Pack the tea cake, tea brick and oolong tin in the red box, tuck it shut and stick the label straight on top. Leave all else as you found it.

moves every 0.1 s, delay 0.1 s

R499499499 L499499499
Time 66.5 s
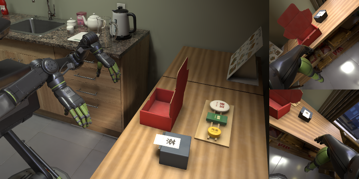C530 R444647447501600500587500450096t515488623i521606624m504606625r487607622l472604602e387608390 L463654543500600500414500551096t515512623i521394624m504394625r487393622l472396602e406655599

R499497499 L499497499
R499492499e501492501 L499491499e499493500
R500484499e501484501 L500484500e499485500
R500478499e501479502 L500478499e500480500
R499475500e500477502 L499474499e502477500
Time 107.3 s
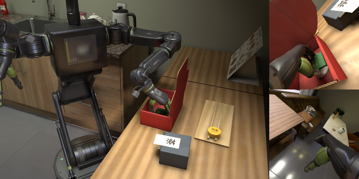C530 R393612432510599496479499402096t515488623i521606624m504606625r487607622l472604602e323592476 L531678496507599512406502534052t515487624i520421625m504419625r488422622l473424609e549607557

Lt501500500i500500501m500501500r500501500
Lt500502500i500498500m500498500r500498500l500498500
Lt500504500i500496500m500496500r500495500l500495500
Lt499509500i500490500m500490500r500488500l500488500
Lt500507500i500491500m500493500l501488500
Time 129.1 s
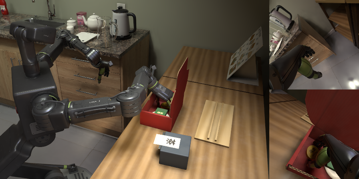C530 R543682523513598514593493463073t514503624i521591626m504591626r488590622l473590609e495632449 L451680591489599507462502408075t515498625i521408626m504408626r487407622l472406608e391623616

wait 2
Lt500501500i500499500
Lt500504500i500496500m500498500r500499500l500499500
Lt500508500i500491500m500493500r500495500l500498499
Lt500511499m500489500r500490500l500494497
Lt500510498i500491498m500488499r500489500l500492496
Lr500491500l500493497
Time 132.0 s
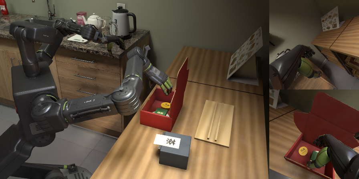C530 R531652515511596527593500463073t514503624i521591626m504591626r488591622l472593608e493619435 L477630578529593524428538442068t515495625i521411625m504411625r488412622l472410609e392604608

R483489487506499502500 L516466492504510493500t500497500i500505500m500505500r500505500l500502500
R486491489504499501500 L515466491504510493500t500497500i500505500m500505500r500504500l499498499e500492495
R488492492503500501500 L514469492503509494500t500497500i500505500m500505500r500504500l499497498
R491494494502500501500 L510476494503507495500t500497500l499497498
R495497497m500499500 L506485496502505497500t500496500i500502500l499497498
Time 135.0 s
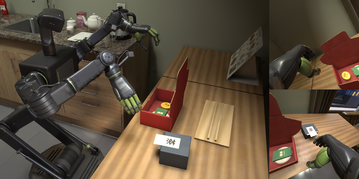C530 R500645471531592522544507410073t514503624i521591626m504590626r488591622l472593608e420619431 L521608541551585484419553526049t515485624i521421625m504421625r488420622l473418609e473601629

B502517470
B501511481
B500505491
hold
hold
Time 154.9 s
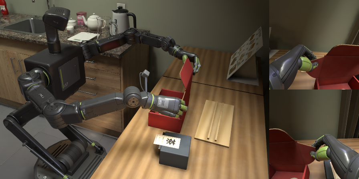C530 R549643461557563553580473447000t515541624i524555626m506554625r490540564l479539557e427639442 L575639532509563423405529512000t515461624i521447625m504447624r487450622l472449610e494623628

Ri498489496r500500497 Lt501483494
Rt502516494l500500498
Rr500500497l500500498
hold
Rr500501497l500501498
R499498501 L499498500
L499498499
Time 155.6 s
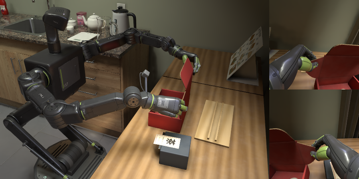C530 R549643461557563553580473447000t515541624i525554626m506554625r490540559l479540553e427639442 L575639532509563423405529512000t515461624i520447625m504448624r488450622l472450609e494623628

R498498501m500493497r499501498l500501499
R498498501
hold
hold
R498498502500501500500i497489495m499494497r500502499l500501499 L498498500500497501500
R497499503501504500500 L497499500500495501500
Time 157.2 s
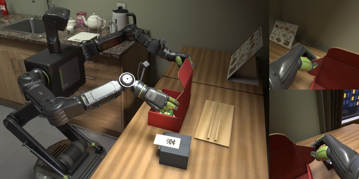C530 R543643465575562525545480413000t514541624i525553625m506555625r490543556l478542551e428636442 L570639532542565436410521461000t514461624i520448626m504448624r488450622l472449609e494616623

R494500513509515499500 L491499495496483508500e501492476
R495500513509515499500 L491499494496483508500e501494475
R495501514509515498500 L491499494494485508500e501496478
R496501515509514496500 L490500494490487507500e501499484
R496502516510514495500e514500515 L490501495488487506500e502502487
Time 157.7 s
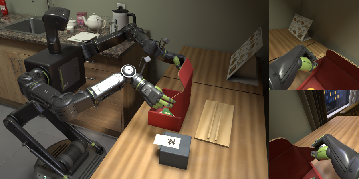C530 R540643471581557511517494402000t514541624i525553625m507555625r490543556l478542551e434636449 L566639531552566446425505434000t514461624i520447626m504448624r488450622l473451609e494612611

R497503515510514493500e512496515 L489502494487488505500e502502489
R497504514508514492500e512492516 L489503494485490504500
R496505515507514492500t504515494i496489496e512492517 L489504495483493503500
R496505515507514492500e513493519 L488505496482496502500
R496506514506514492500e513493520 L488505496482497501500
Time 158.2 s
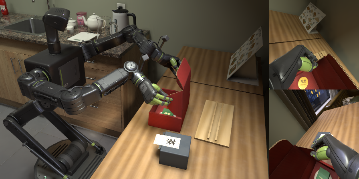C530 R538644479590544495489512401000t514541624i523553625m507554624r490543556l478542551e442633459 L562640529559553440441478422000t514463624i520448626m504447624r488449622l473451609e495614610

R495506512504512493500e511496517 L488506497484498500500i500506497e506520511
R493505509503509494500e507499511 L487506497487499499500e509534510
R489508507502504495500t505518493i499490496m499495498e501499502 L485507500490501498500t504479493i500503498r501506497e509542511
R484510507501500495500e496496494 L481508504493503497500e506542512
R481511506500497495500e492494490 L479509506496503497500t506478493i500502500l499500500e504534513
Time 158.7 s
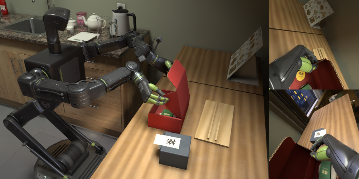C530 R535647483592535483475520405000t514539625i523552625m507554624r490543556l478542551e444631463 L556643528562539432443464426002t511465625i521450624m504445625r487445624l473450609e498626614

R481511505499495496500e491493488 L478511507498503498500e500527513
R482512503498493497500e489492487 L479513507499503498500e500523512
R483514502498491497500e487491485 L481514507501504499500t507479493m500507497r501509496e500522511
R485513501498492498500e489492488 L483513506503504500500e499520508
R488510501499494499500e492494492 L485511505503503501500e499519506
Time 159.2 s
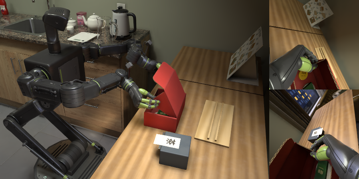C530 R525653485596525492487519403000t515540625i524552625m506554625r490543556l478542551e438626455 L546648533562534429437468429002t511464625i521449625m504444626r487444624l472450609e498642621

R493506502500496500500e495497495 L490508503t508480493m501508496r501509495l501501500e499514503
R497503501
hold
R499501501 Li499505498r500507497
Lt506482494i499504498r500506497
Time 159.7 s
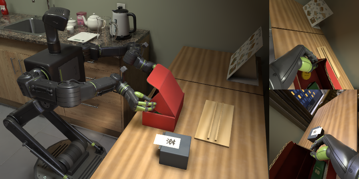C530 R522655485597524496491518402000t515540624i524552625m506555625r490543556l478542551e437625454 L543650534561536429436470429002t514463625i521448626m504444626r487444622l473451609e498645622

Lt503492498i500502499m500503498r500503499
Lt500501500i500499500m500499500r501500500l500499500
Lt500503500i500497500m500497500r500497500l500497500
Lt500504500i500496500m500495500r500495500l500495500
Lt501508500i500486501m500490500r500492499l499484500
Rt505517493i496490495m499493496 Lt501506500i500487500m500493500r501493499l499485500
Lt501503500i500491500m500496500r501492499
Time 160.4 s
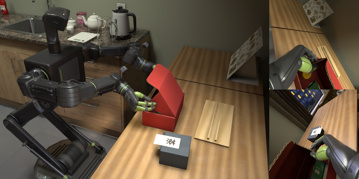C530 R522655485597524496491518402000t515540624i524552625m506555625r490543556l478542551e437625454 L542651534560536429436468430013t514468625i521442626m504439626r487439622l473445609e498645622

Li500499499r500497500l500495500
Li500502500m500501500r499500500
hold
Lr500502500
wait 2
L493498504501500501500e500506501
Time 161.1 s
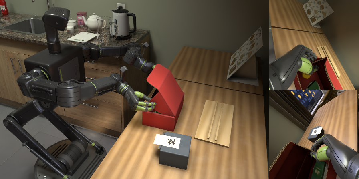C530 R522655486597524496492518402000t514540624i522552625m506554625r490543556l478542551e437625454 L542651534560536429436468430021t515471625i521435626m504436626r487435621l472433609e498645622

Re500500499 L487497508501500503500m500499500r500499500l500499500e500509503
Rt505517494i499491497 L483496514503501505500
L481493520504502506500t500503500i500497500m500497500r500496500l500497500
L486493525506505506500r500497500l500497500
L495490527507508505500t500504500i500495500m500496500r500496500l500496500
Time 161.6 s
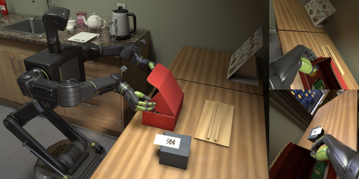C530 R522655486597524496492518402000t515539624i523552625m506554624r490543556l478542551e437625454 L536650540556543430437467430022t515472625i521435626m504434626r488434621l473432609e497646626

L500487524508509504500t501504500m500496500r500497500l500496500
L502485519508510503500t501504500i500496500m500496500r500496500l500496500
L503484512508512499500m500497500l500497500
L503483506508513495500t500504500i500496500m500497500r500496500l500497500
L504482501508514494500
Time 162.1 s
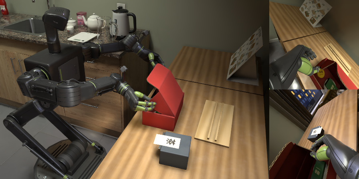C530 R522655486597524496492518402000t515539624i523552625m506554624r490543556l478542551e437625454 L535644552541556428427473438033t515477625i521429626m504429626r488428622l473426609e492642638

L504480498508515494500t500504500i500497500m500497500r500497500l500497500
L504479497508515494500
L504479497508515493500t500503500i500497500m500496500r500497500l500496500e498490502
L504479496508514493500e498489503
L504480495508514494500t500503500i500497500m500497500r500497500l500497500e500491499
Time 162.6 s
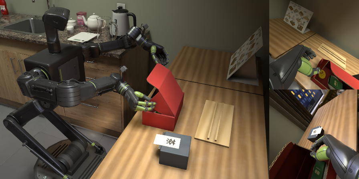C530 R522655486597524496492518402000t515539624i523552625m506554624r490543556l478542551e437625454 L537633551527564428410491458042t515482625i521425626m504425626r488424622l473422609e491638641

L503481493508515494500
Rt504518494i498491496m500494498 L502482492507515493500t500503500i500497500m500497500r500497500l500497500
L501483491507515493500
L500484488508515494500t500504500i500496500m500496500r500496500l500497500
L499483480509514493500l500498500
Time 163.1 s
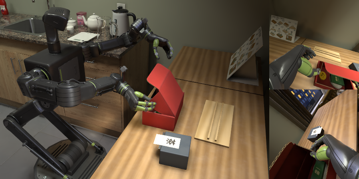C530 R522655486597524496492518402000t515540625i524552625m506555625r490543556l478542551e437625454 L539623547514573433401508488050t515486625i521420626m504420626r487420622l473418609e492633638

L497482470508514492500t500504500i500496500m500497500r500496500l500497500
L494485460508514492500
L491489455509513492500t500504500i500497500m500497500r500497500l500498500
L489492452509513492500l500498500e507485463
L489492452508513492500t500504500i500497500m500496500r500497500
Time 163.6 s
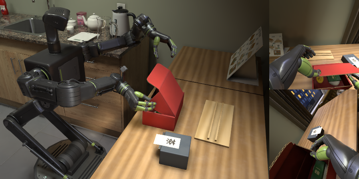C530 R522655486597524496492518402000t515540625i524552625m506555625r490543556l478542551e437625454 L537617531508581442403520514058t515490625i521416626m504417626r487416622l473414609e496627624

L489493452508513491500
L489493452508514491500t500503500i500496500m500496500r500496500l500496499
L490493453508513492500
L490495456507512493500t500502500
L493504468505508495500
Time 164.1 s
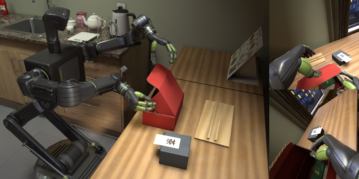C530 R522655486597524496492518402000t515540625i524552625m506555625r490543556l478542551e437625454 L532614505508588454414529542068t515494625i521412626m504412626r487411622l473409609e497620601

L496511483503505498500
L499514494e501504498
L500513499
L500507501500500500500
hold
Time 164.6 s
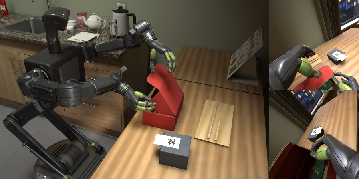C530 R522655486597524496492518402000t515539625i524552625m506555625r490543556l478542551e437625454 L530620495507591458420530551069t515495625i521411626m504411626r487410622l473409608e497621595

hold
L499499500
L499500500
L497504502
L495509505
L493515506500499500500
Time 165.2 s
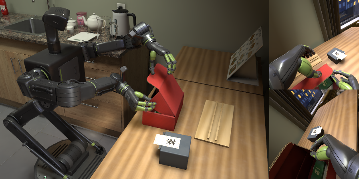C530 R522655486597524496492518402000t515539625i524552625m506555625r490543556l478542551e437625454 L529622496507591459420530552069t515495625i521411626m504411626r487410622l473409608e498622596

L492520506499499499500
L493523505499500498500
L496525503499500497500
L501526500498500496500t499501499
L505526498497500495500t498501499
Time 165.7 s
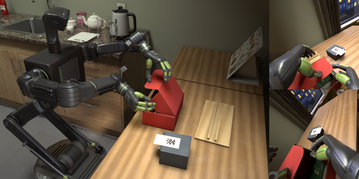C530 R522656486597525496492518402000t515539625i524552625m506555625r490543556l478542551e437625454 L527633498511590457420534550069t516495625i521411626m504411626r487410622l473409608e499629601

L508522497496500494500
L508515497496500495500e501511506
L504507499t497501500
L499500501501500500500
L493492502503500503500
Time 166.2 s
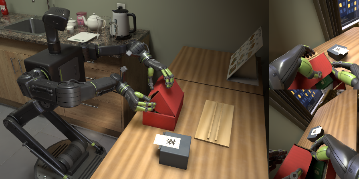C530 R522656486597525496492518402000t515539625i524552625m506555625r490543556l478542551e437625454 L530641497516587453423541549070t516496624i521411626m504411626r487410622l473409608e500635604

L489487503504500506500
L490488503504500505500
L492491502503500504500t498500500
hold
Lt499500500
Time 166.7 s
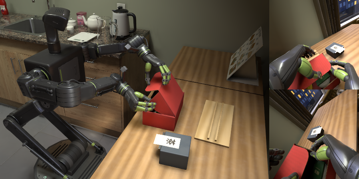C530 R522656486597525496492518402000t515539625i524552625m506555625r490543556l478542551e437625454 L525636498509590458420531551070t514496624i521411626m504411626r487410622l473409608e499630602

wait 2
Rt502509497i499496498m500496498 Lt500500501
Rt500501500i500499500m500499500
Rt500498500i500502500m500502500 Lt501500500
Rt500496500i500504500m500505500
Rt501490499i501511500m500511500r500499502l500499501
Rt501489499i500514500m500511500r500496504l501498505 Lt501500500
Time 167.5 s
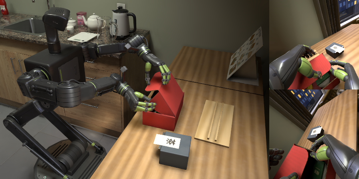C530 R522656486597525497492518402005t514536625i524554625m507558625r490543556l478542551e437625454 L525636498509590458420531551070t514496624i521411626m504411626r487410622l473409608e499630602

Rt500493499i500510500m500506500r500499505l500498503 Lt501500500
Ri499504500r500499503l501498505
Rr500501505l500500503 Lt501500500
Rl500500503 Lt501500500
Rl500500502
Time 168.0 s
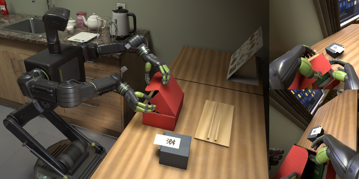C530 R522656486597525497492518402023t515528624i523566625m507566625r490541561l478540556e437625454 L525636498509590458420531551070t515496624i521411626m504411626r487410622l473409608e499630602

Rr500500502 Lt501500500
Rl501500501
Rr500499501l501500501
Rr500499501
R496499501
R490498502l500499501e498493500
R482497504e495485499
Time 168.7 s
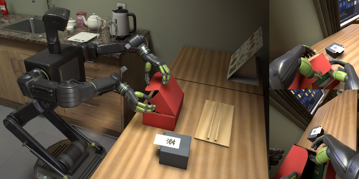C530 R522656486597525497492518402023t515528624i523565625m507566625r490540566l479540559e436625453 L525636498509590458420531551070t516496624i521411626m504411626r487410622l473409608e499630602

R473497505e493478501 Lt500499500
R469494498500498500500e484477492
R469491484500494499500e469484476
R477491475501490498500
R491493475501486498500 Lt499500500
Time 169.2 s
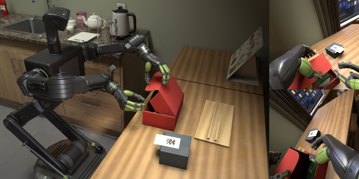C530 R508653484597524501496518402023t514528624i523565625m507566625r490540566l478539560e428615449 L525636498509590458420531551069t516496624i521411626m504411626r487410622l473409608e499630602

R506495481500484498500 Lt499500500
R516498488500483498500 L500499501501499499500
R522499491500482497500 L499500502503496499500
R524499493500482497500e485518487 L498500501505494498500
R523500496501483498500e490537486 L498501500507493497500
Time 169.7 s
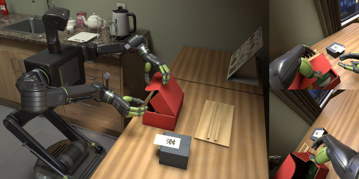C530 R512651476593520530527518405023t514528624i523565625m507566625r490540566l478539560e410619435 L525636498510591460418531549069t516495624i521411626m504411626r487410622l473409608e499629601

R520499495500486498500e492555486 L498501501507493497500
R517500492500488497500e494539492 L498501501506493498500
R520499491500487497500e497517497 L497501502507492497500t499501500
R524498493500485497500e504508501 L497501503509491496500
R525500494500483498500e508504503 L498501502509491497500
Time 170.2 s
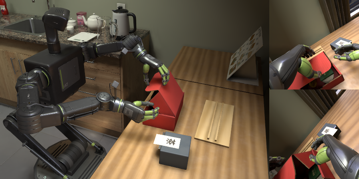C530 R524652473582516555552517416023t514528624i523565625m507566625r490540566l478539560e406636430 L525637499519595475414529541069t515495624i521411626m504411626r487410622l473409608e498623595

R526501494501482498500e514500506 L498502501508492497500
R525499494501484497500e519494509 L498501501506494498500
R523499495501486497500 L499500502503496499500t500502500
R518498497500488498500 L499500502501498499500
R512497498500492499500e517484512
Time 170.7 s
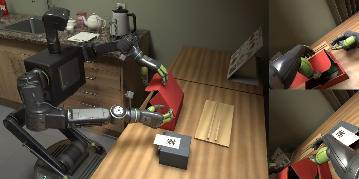C530 R536652470562512577576514437023t514528624i523565625m507566625r490540566l478539560e414634433 L524638500526596490410528533069t514495624i521411626m504411626r487410622l473409608e495619588

R506497499e509491507
R501498501500499499500e504497503 Lt500502500
Re502500501 L499499501
hold
hold
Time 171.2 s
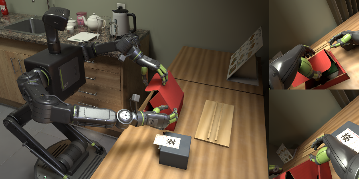C530 R540652470556511582581513443023t514528624i523565625m507566625r490540566l478539560e418630436 L524638500526596490410528533070t515496624i521411626m504411626r487410622l473409608e495619588

hold
Lt501501500
hold
R500499501
hold
R500499502
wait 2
Rt501501501i501501501
Rt518504501i502515502m500506502r500500502
Rt541525491i503543496m500524505r499501521l500499507
Rt550544475i502560485m499558498r496531550l496510532
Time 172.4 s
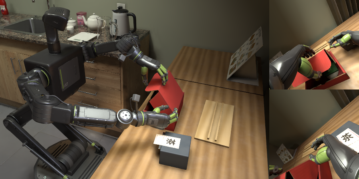C530 R540652470556511582581513443024t518528625i524568626m507567626r490540566l478539560e419630437 L524638500526596490410528533070t515496624i521411626m504411626r487410622l473409608e495619588

Rt535558460i501557475m498570484r492584543l486548543
Rt506556456i500538476m498561473r493602511l479578522
Rt488538470r496577483l484571498
Rt489516487r500527485l492539485
Rt495503498i499492506m499499501r500507493l500511491
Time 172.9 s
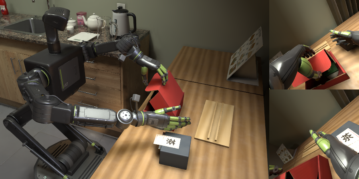C530 R540652470556511582581513443031t565598577i526640601m505648607r482636606l460607598e419630437 L524638500526596490410528533070t515496624i521411626m504411626r487410622l473409608e495619588

Rt503498502i498468514m500478513r501490506l501501499 Lt501500500
Rt504495504i497449509m500453514r502467513l505484508
Rt505494505i498451498m500442504r503448508l507463508
Ri499471493r503454500l507460502
Rm500480495r502469492l505469494
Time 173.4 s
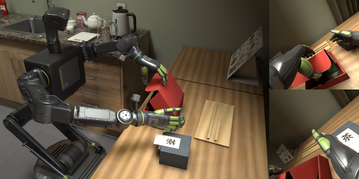C530 R540652470556511582581513443000t562598578i523592611m505606619r485610614l463601598e419630437 L524638500526596490410528533070t515496624i521411626m504411626r487410622l473409608e495619588

Ri500496498m500492496r501486494l502485494
Rl501493496
R501498502i500499499
R506498505
R512498509
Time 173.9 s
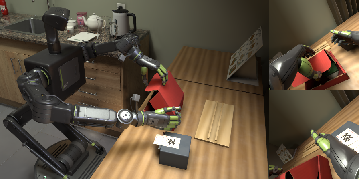C530 R540652470556511582581513443000t565595580i523580605m505584611r487578606l469569591e419630437 L524638500526596490410528533070t515496624i521411626m504411626r487410622l473409608e495619588

R522499514
R528501518
R523508520 Lt500500499
R514514519
R506518516
